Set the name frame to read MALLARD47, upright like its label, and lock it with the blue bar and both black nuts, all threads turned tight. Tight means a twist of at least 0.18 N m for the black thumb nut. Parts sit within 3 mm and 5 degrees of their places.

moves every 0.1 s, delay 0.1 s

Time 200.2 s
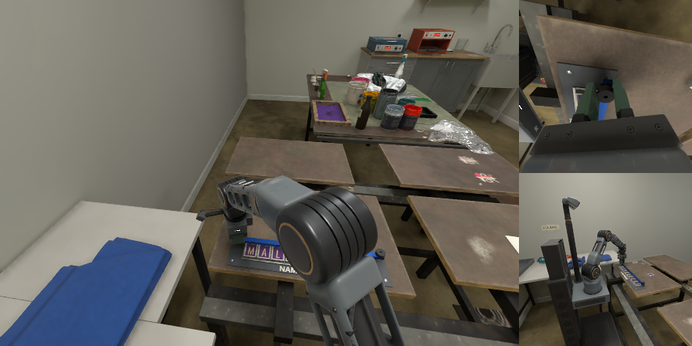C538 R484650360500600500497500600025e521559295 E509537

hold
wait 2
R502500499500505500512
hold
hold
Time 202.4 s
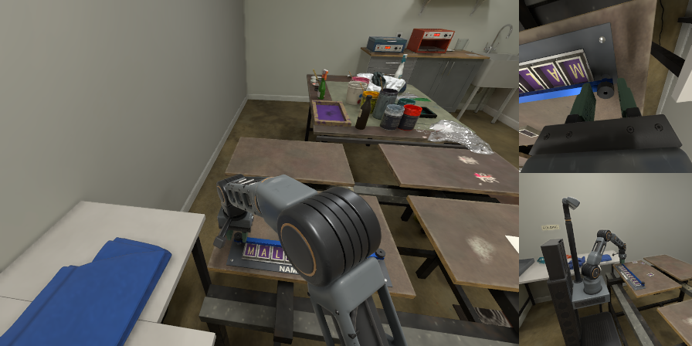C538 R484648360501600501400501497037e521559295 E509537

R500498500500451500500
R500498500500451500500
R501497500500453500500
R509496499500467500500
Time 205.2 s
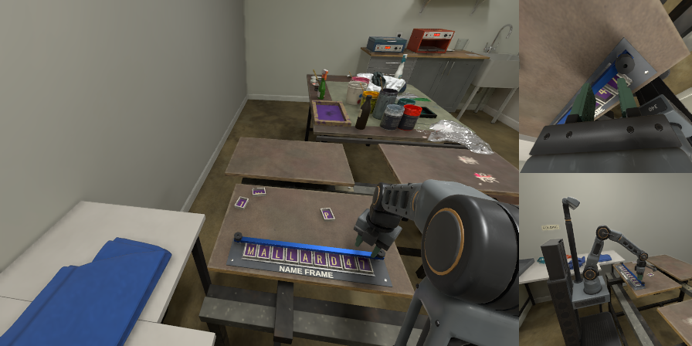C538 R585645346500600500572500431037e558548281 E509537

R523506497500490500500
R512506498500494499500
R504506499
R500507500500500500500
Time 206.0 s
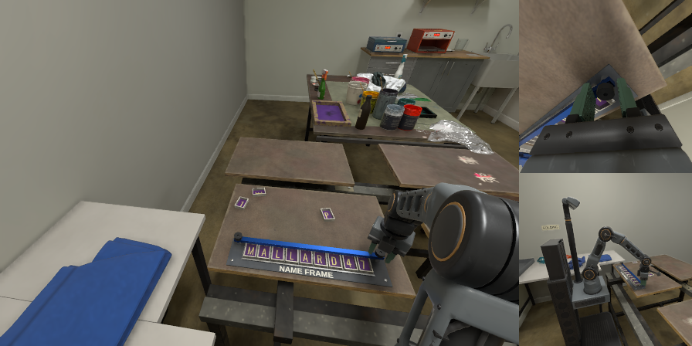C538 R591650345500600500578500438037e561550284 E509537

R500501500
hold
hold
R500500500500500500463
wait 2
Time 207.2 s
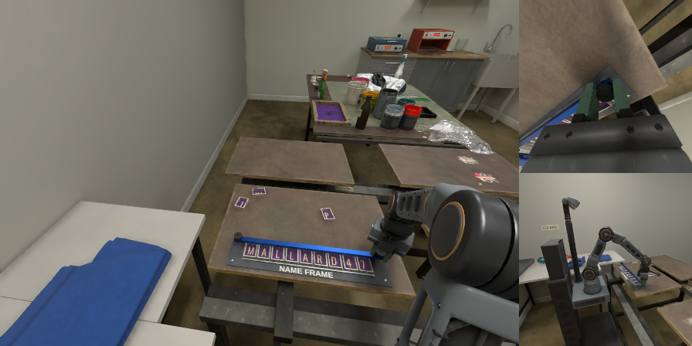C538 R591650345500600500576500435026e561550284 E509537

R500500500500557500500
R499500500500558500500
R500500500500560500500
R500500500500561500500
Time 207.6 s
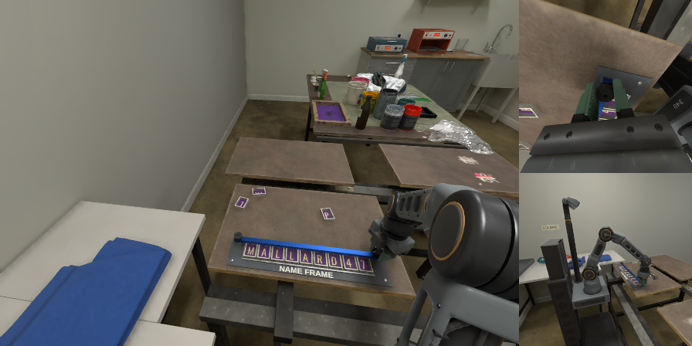C538 R591650345500600500510500400027e561550284 E509537

R500500500500561500500
R500500500500560500500
R500500500500560500500
R500500500500562500500
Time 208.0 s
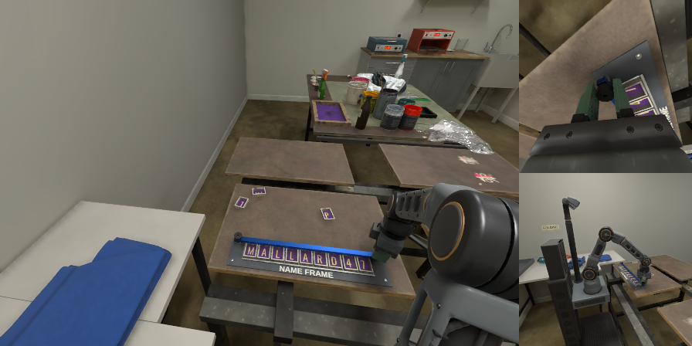C538 R591650345500600500434500425027e561550284 E509537

R500500499500561500500
R500500499500560500500
R500500499500561500500
R500500499500562500500
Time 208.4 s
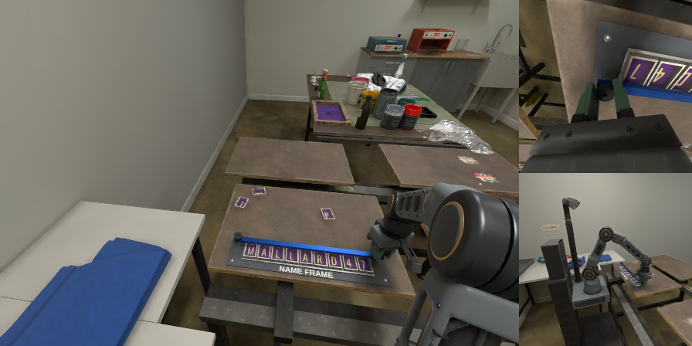C538 R591650345500600500400500499027e561550284 E509537

R500500499500561500500
R499500499500560500500
R499500500500560500500
R500500500500561500500
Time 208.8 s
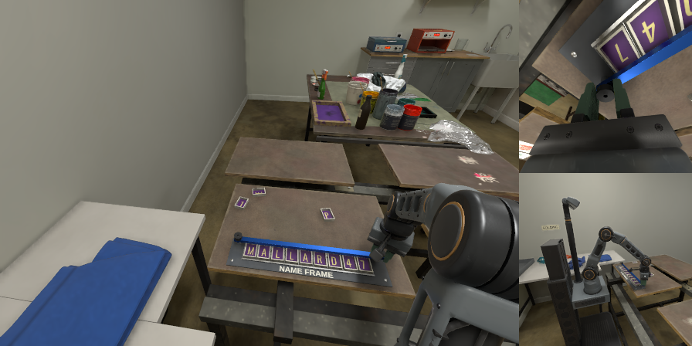C538 R591650345500600500432500573027e561550284 E509537

R500500500500561500500
R500500500500556500500
R500500500500537500500
R500500500500517500500
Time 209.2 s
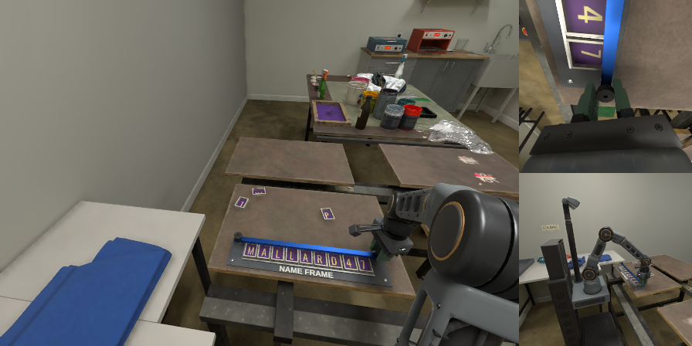C538 R591650345500600500505500600026e561550284 E509537

hold
hold
R500500500500523500500
R500500500500543500500
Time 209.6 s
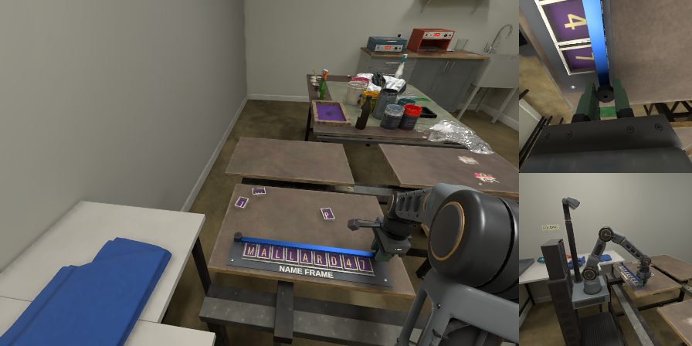C538 R591650345500600500511500599026e561550284 E509537

R501500500500550500500
R501500500500550500500
R500500500500552500500
R500499500500550500500
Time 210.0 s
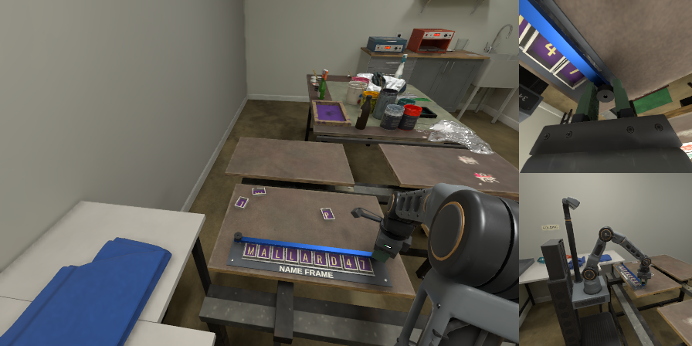C538 R591650345500600500570500571027e561550284 E509537

R500499500500533500500
hold
hold
hold
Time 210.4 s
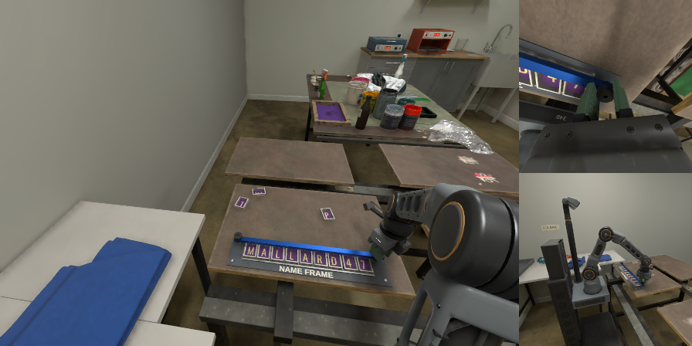C538 R591650345500600500590500543024e561550284 E509537

R500500499500503500500
R500500499500506500500
R500500499500518500500
R500500500500531500500
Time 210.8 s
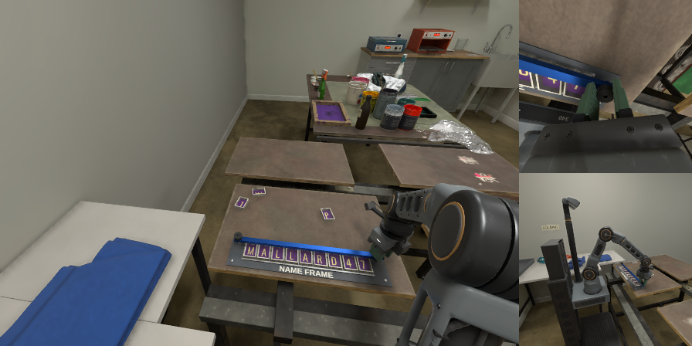C538 R591650345500600500594500534025e561550284 E509537

R500500500499538500500
R500500500499540500500
R500500500500528500500
hold
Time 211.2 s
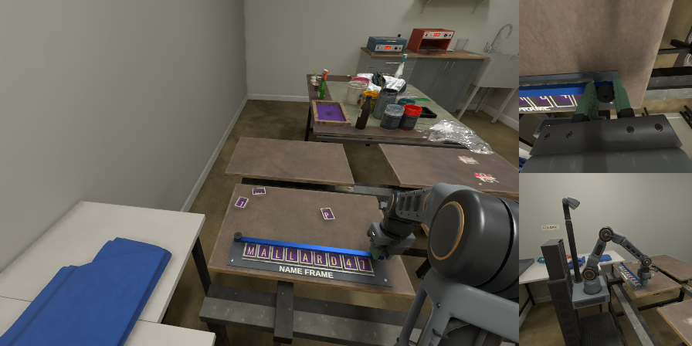C538 R591650345500600500600500491026e561550284 E509537

hold
R499500499500504500512
hold
hold
hold
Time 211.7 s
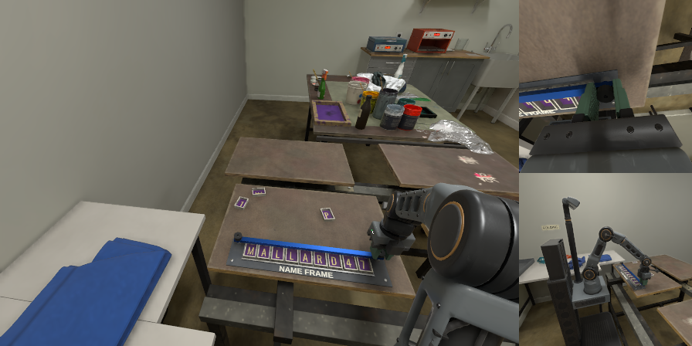C538 R591650345500600500599500489025e561550284 E509537

hold
R500499500
hold
hold
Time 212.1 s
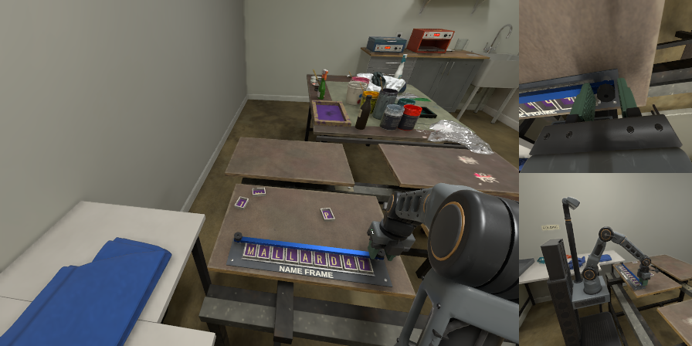C538 R591650345500600500599500487038e561550284 E509537

hold
R500498500
R500496500
R500493500
R501490500500500500523
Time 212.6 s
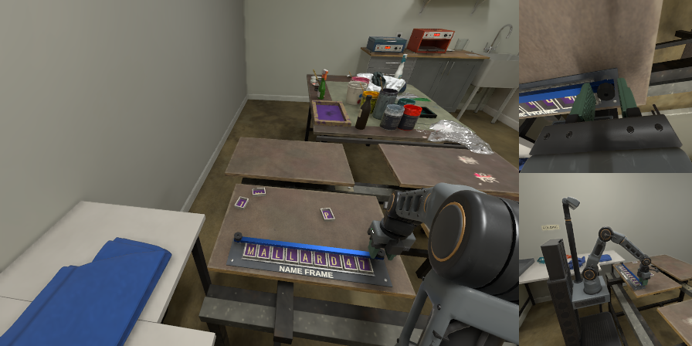C538 R591649345500600500599500486038e560549283 E509537

R506482501500498500500
R513474501500496500500
R522467501500494500500
R529464502500492500500
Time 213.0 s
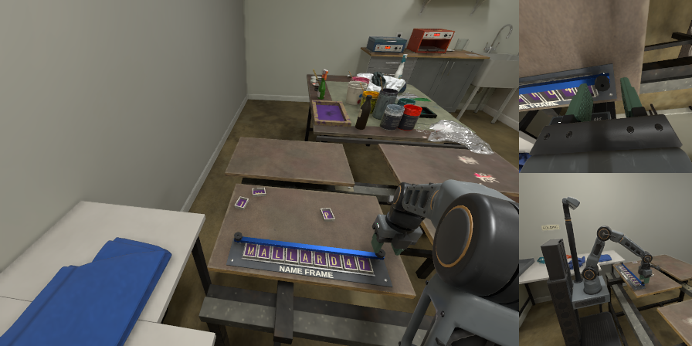C538 R595640345500600500600500490055e560548280 E509537

R534464503500490500500
R535467503500489500500
R531475502500491500500
R524484501500493500500
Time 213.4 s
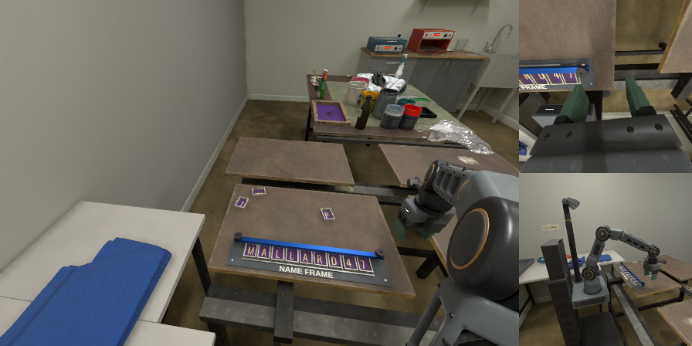C538 R609625346500600500600500505061e564549280 E509537

R513493501
hold
hold
hold
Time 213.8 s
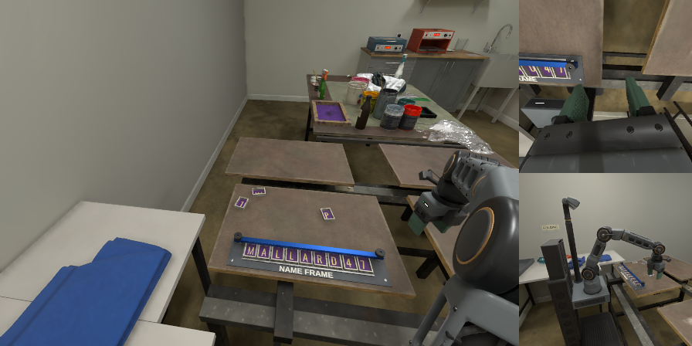C538 R614622346500600500600500509061e566549280 E509537

hold
hold
hold
hold
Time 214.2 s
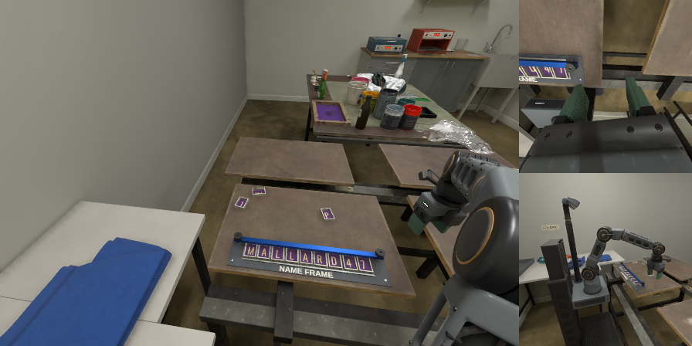C538 R614622346500600500600500509061e566549280 E509537

hold
hold
hold
hold
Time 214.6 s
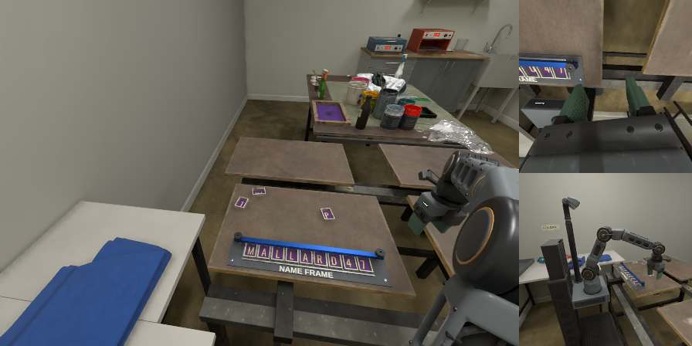C538 R614622346500600500600500509061e566549280 E509537

done
